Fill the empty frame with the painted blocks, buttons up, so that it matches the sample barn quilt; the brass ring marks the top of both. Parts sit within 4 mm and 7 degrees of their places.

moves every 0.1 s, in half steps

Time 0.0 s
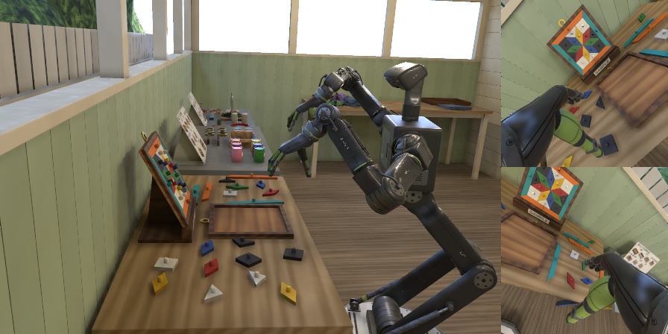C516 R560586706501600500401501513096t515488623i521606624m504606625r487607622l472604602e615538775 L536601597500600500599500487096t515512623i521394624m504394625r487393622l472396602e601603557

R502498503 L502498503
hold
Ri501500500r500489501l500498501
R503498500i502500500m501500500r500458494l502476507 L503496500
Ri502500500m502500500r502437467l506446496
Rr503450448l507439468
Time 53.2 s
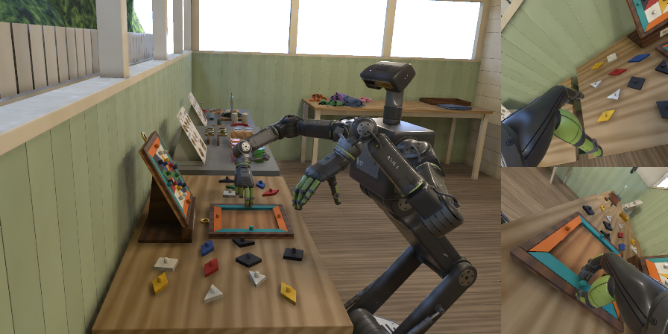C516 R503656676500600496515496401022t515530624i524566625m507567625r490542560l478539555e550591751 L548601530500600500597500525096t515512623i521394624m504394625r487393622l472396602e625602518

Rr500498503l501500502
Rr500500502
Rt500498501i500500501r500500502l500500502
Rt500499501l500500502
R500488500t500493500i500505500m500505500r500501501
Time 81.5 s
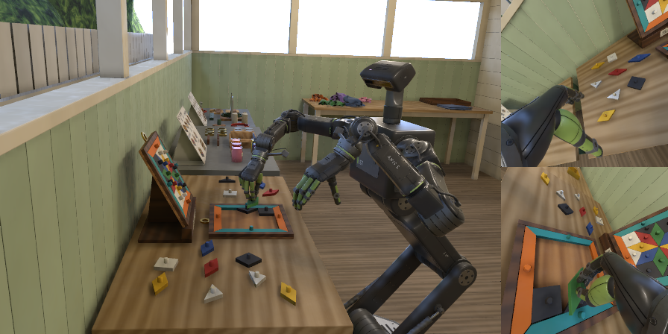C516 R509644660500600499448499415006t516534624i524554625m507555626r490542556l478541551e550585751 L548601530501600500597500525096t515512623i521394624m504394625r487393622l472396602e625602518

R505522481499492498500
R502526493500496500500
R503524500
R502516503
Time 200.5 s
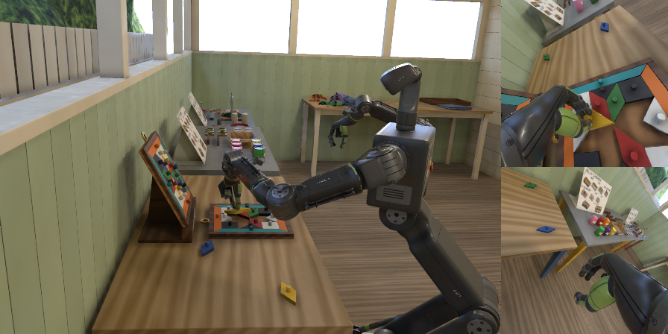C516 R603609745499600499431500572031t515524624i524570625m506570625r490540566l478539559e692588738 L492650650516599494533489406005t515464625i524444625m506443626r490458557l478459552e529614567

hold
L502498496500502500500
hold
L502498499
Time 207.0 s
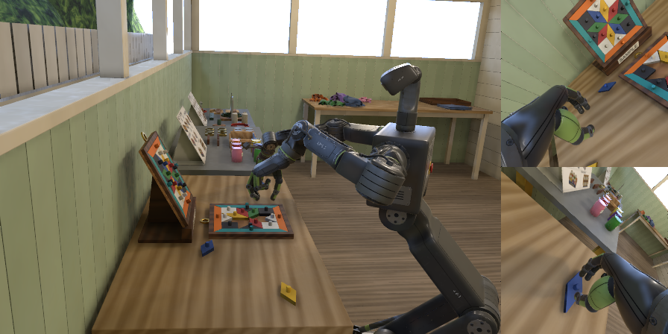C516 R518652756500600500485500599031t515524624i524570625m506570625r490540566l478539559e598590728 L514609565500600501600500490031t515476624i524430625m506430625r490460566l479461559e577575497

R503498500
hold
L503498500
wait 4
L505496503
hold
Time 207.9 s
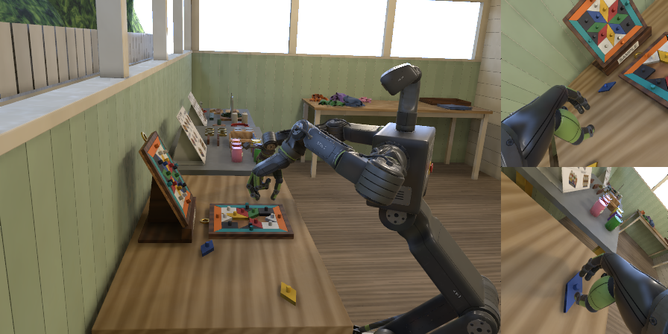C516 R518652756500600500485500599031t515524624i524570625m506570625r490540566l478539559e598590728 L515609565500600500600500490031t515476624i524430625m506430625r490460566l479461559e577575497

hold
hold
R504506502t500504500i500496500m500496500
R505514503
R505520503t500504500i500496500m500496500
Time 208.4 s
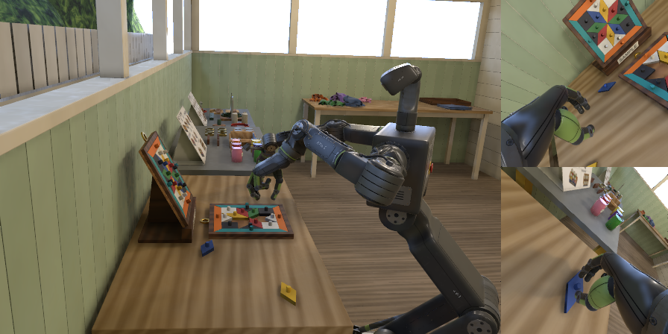C516 R518655757500600500485500599025t515527624i524566625m506567625r490540566l478539559e598591728 L515609565500600500600500490031t515476624i524430625m506430625r490460566l479461559e577575497

R503522500t500503500i500495500m500496500
R502516499t500503500m500496500
R503506500t500503500i500495500m500496500
Rt500503500i500495500m500495500 L503498500
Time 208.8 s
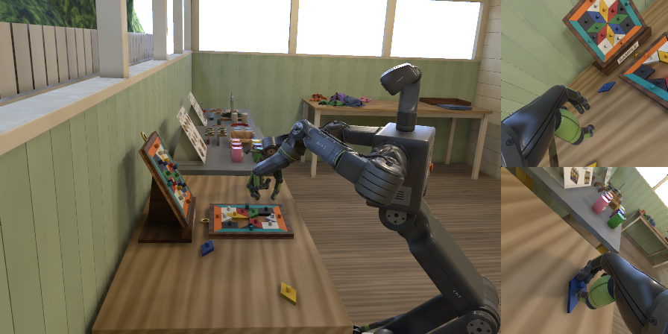C516 R518658757500600499485500599016t515530624i524561625m506562625r490540566l478539559e598593728 L515609565500600500600500490031t515476624i524430625m506430625r490460566l479461559e577575497

R504500502t500503500i500495500m500495500
Rt500503500i500495500m500495500
Rt500498500i500495500m500495500
Ri500495500m500495500
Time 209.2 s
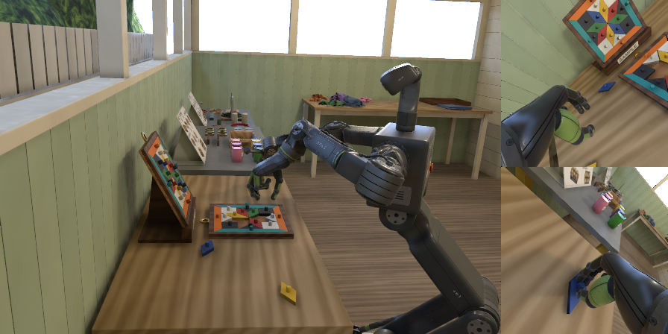C516 R518658757500600500485500599009t515532624i524556626m506556625r490540566l478539559e598593728 L515609565500600500600500490031t515476624i524430625m506430625r490460566l479461559e577575497

Ri499500500m500495500
Rt500502500i499499500m500500499
Rt501507499i499497499m500499499r500500499
Rt501510498i499495498m500498498r500500497l501500497
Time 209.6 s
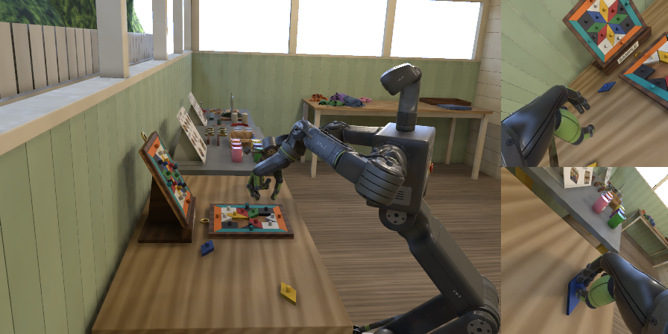C516 R518658757500600500485500599008t515531624i523554626m506554625r490540566l478539559e598593728 L515609565500600500600500490031t515476624i524430625m506430625r490460566l479461559e577575497

Rt500507498m500498499
R500494500t500507498m500497499r500500497
R500474500r500500497l501501498
R503452498l501501498
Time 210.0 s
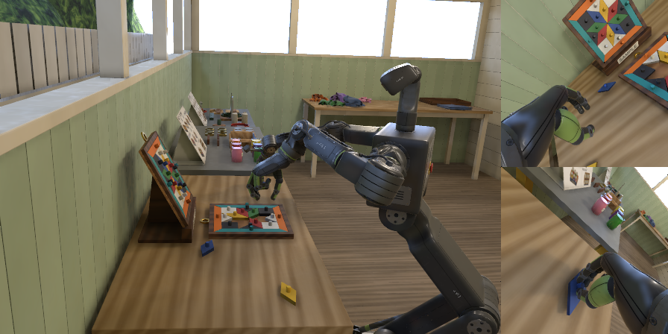C516 R518654757500600500485500599007t515532624i523554625m506554625r490540562l479540555e598592728 L515609565500600500600500490031t515476624i524430625m506430625r490460566l479461559e577575497

R503444485501492502500r500500497l500501498e514466514
R502450463501482502500e516464518
R500460439501470502500t501507498r500501497l500500498e522470518
R498474417503458500500l500501498
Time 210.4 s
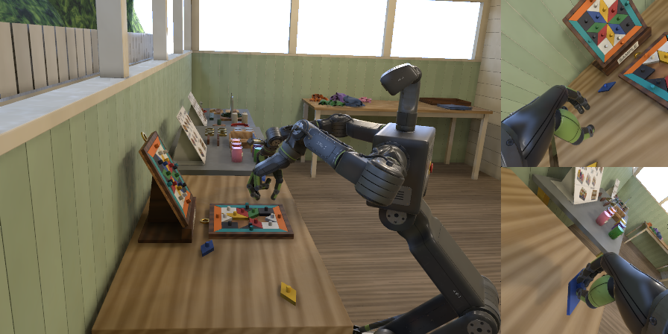C516 R518645746498600501468498595007t515532624i523554625m506554625r490540559l479540553e602585732 L515609565500600500600500490031t515476624i524430625m506430625r490460566l479461559e577575497

R498486400504448502500i499495498r500501498
R499494389504444502500t501508498m500497498r500501498l500501499
R499498386502442503500t501509498l500501499e511490507
R498498387502442503500r500501499
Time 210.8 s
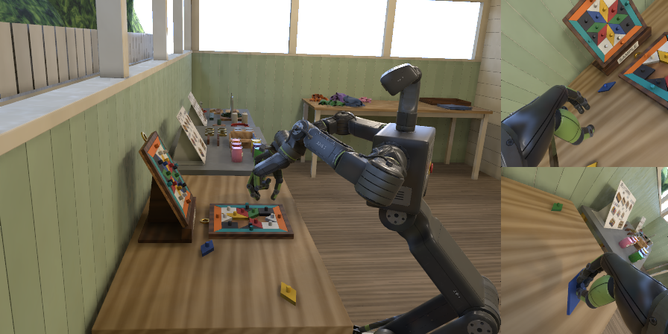C516 R517644722496600504431494572006t515532624i523554625m506554624r490542557l478542551e606583734 L515609565500600500600500490031t515476624i524430625m506430625r490460566l479461559e577575497

R498498387504442505500r500501499
R498498384501442504500
R500498383501442504500e489502493
R499498386501442507500e487498490 Le498500501
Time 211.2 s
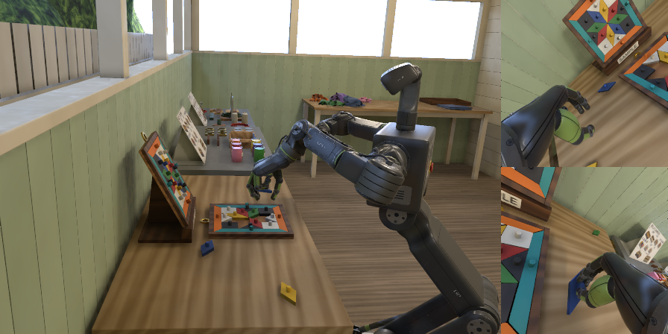C516 R516644696491599503407490536006t515533624i523554625m506554625r490542556l478542551e604583733 L515609565500600500600500490031t515476624i524430625m506430625r490460566l479461559e577575497

R499498389499442506500e486498488
R501498388499442506500e479502483 Le498504501
R499496386499442506500e473504478
R499496392499444506500e470500475 Le502496499
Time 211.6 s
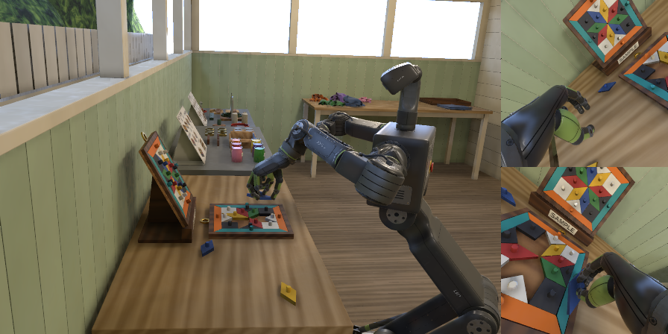C516 R516644671486599498401486492006t515533624i523554625m506554625r490542556l478542551e600583730 L515609565500600500600500490031t515476624i524430625m506430625r490460566l479461559e577575497

R500500403499448506500e471498472
R500498416498456504500
R499496434498466504500
R500498452498474504500
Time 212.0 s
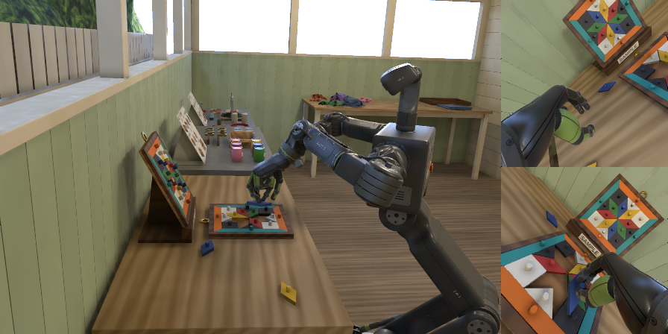C516 R515644655484599494408483465006t515533624i523554625m506554625r490542556l478542551e594582724 L515609565500600500600500490031t515476624i524430625m506430625r490460566l479461559e576576497

R502502470497484502500
R502508483498492501500
R502516493500496500500
R503520498
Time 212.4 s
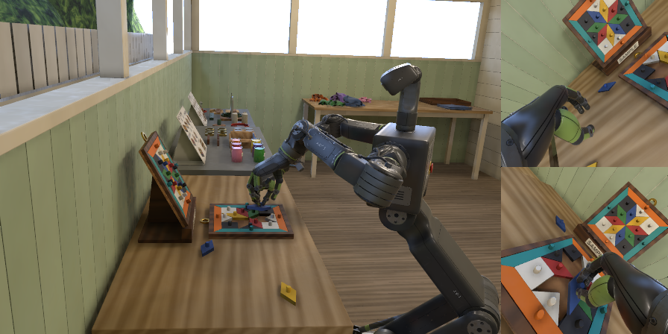C516 R515646650484598492411482457006t515533624i523554625m506554625r490542556l478542551e592584722 L515609565500600500600500490031t515476624i524430625m506430625r490460566l479461559e576576497

R503516500
R501510502498500501500
hold
hold
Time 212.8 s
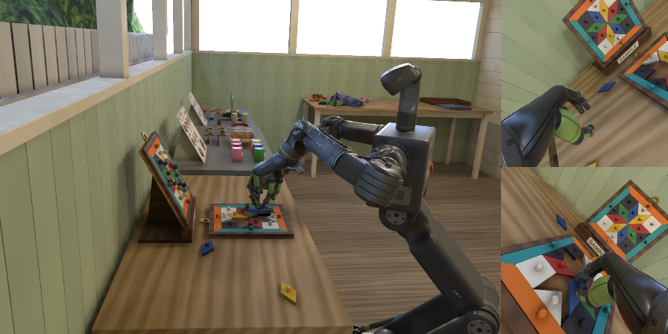C516 R515649650484598491411482457006t515533624i523554625m506554625r490542556l478542551e592586722 L515609565500600500600500490031t515476624i524430625m506430625r490460566l479461559e576576497

hold
R504498502
hold
R503498500
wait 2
R504500502502502499500
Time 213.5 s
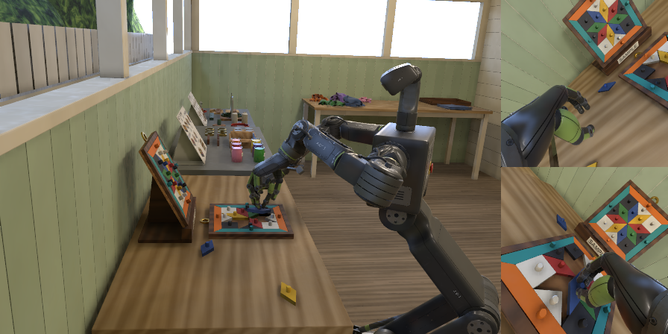C516 R515649650484598491411482457006t515533624i523554625m506554625r490542556l478542551e592586722 L515609565500600500600500490031t515476624i524430625m506430625r490460566l479461559e576576497

R507500502502504499500
R506500501502504499500
R504500502
R504504502
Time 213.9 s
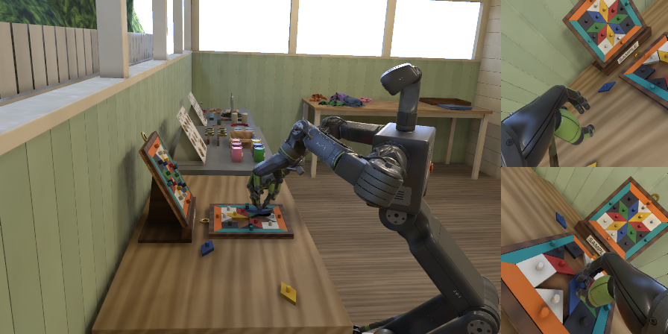C516 R516649651485599493410483459006t515533624i523554625m506554625r490542556l478542551e592587722 L515609565500600500600500490031t515476624i524430625m506430625r490460566l479461559e576576497

R505508503t502509497m500498499r499501500
R508508504
R511508504
R512508506
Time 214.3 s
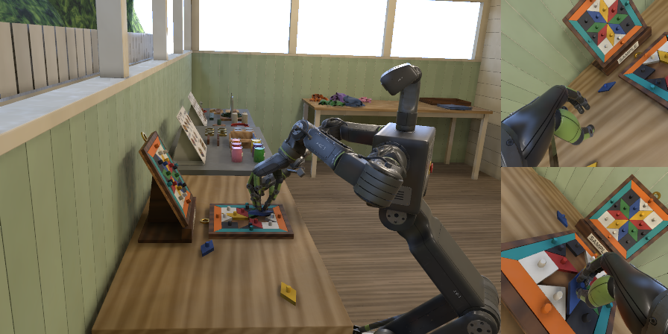C516 R517652651485599493410483459006t515533624i524554625m507554625r490543556l478542551e593588723 L515609565500600500600500490031t515476624i524430625m506430625r490460566l479461559e576576497

R513506507502500499500
R507506505503500495500e493484495
R501506502506500488500 Le503494500
R498508497508500484500
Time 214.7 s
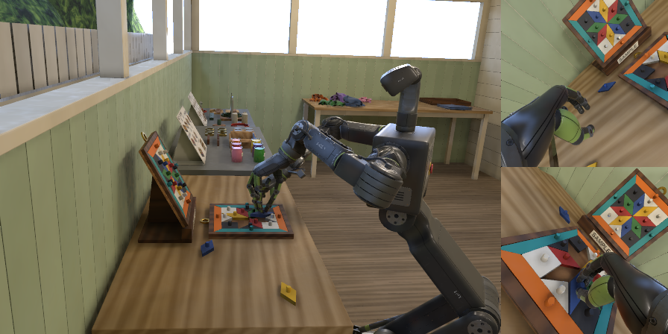C516 R518654652489599495410488459006t515533624i524555625m507555625r489543556l478542551e592586722 L515609565500600500600500490031t515476624i524430625m506430625r490460566l479461559e576576497

R495506497508500484500
R495508497507500487500
R496506498505500491500
R498504501
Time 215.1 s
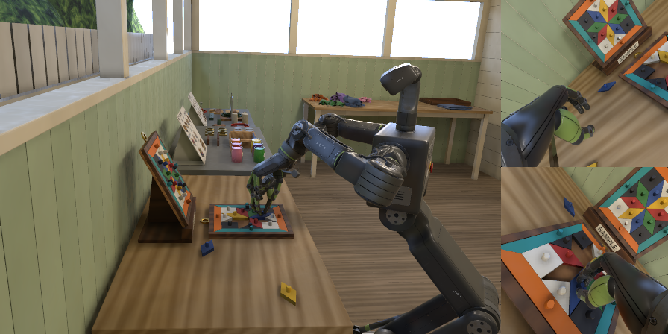C516 R517656651500600500409500459006t515533624i524555625m507554625r489543556l478542551e587583716 L515609565500600500600500490031t515476624i524430625m506430625r490460566l479461559e577575497

hold
hold
R503498500
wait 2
Rt501504499i499497499m500498500
Rt500501500i500499500m500499500
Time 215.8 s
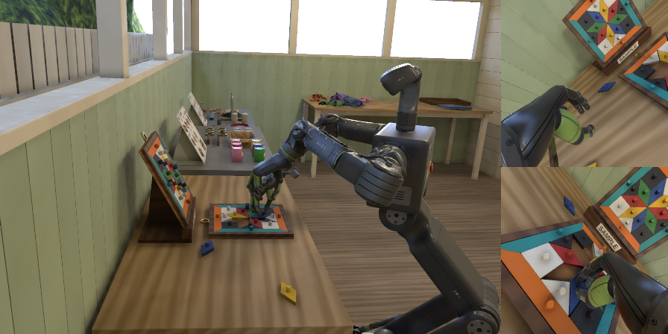C516 R517656652500600500409500459007t515532624i524555626m507554625r489543556l478542551e587583716 L515609565500600500600500490031t515476624i524430625m506430625r490460566l479461559e576575497

Rt500498500i500502500m500502500
Rt500496500i500504500m500505500
Rt500494500i501510500m500510500r500499502l500499501
Ri500509500m500509500r500500504l501498505
Rt500500501i500506500r500499504l500499503
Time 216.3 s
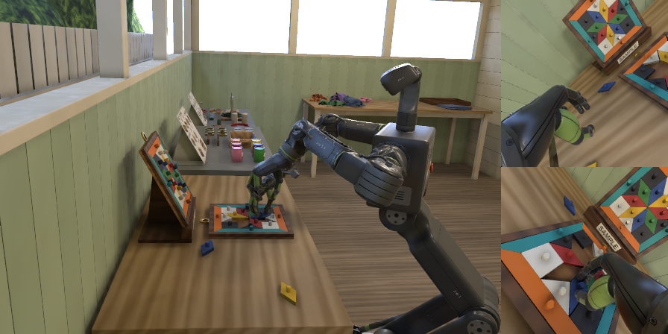C516 R517656652500600500409500459022t515527624i524563626m507563625r490542558l478541553e587583716 L515609565500600500600500490031t515476624i524430625m506430625r490460566l479461559e577575497

Rt500502500m500502500l501498503
Rr501497504l501498503
Rt500501500i500499500
Rr500498503
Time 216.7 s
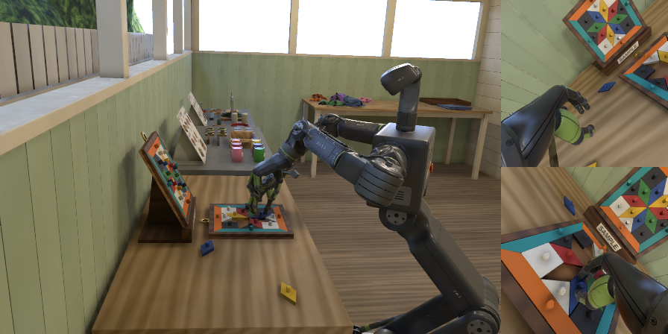C516 R517656652500600500409500459022t515529624i524565626m507565625r490540563l479538557e587583716 L515609565500600500600500490031t515476624i524430625m506430625r490460566l479461559e577575497

Rr500500502l500500501
Rl500500501
R501486502t500495500i500505500m500505500
R501462502r500501501l500501501
R503448500
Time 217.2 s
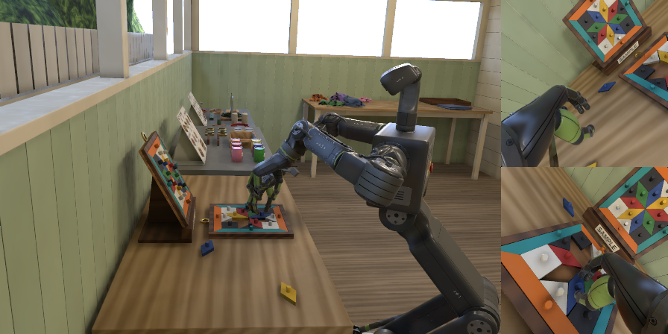C516 R517654652500600501409500459026t515526624i524567626m507568625r490540565l479538559e588581716 L515609565500600500600500490031t515476624i524430625m506430625r490460566l479461559e577575497

R503450500i500502500
R503462500
R503474500
R503484500
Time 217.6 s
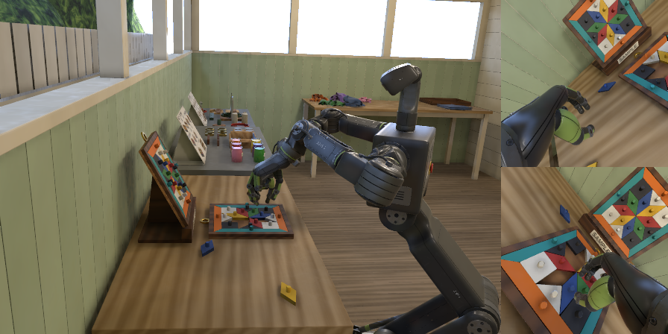C516 R517644652500600500409500459031t515524624i524570626m507570625r490540566l478539559e589577717 L515609565500600500600500490031t515476624i524430625m506430625r490460566l479461559e577575497

hold
hold
hold
B501499502
B502496509
